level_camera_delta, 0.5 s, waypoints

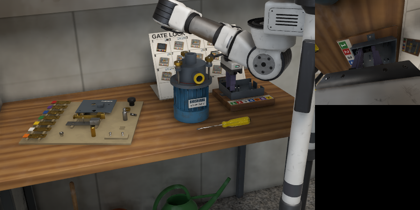R 278 591 1461, 0 100 1, -26 0 97, 25. Base. Camera 663, -2 41 91, 100 5 0

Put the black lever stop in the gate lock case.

R500508500500500500475 B500500500
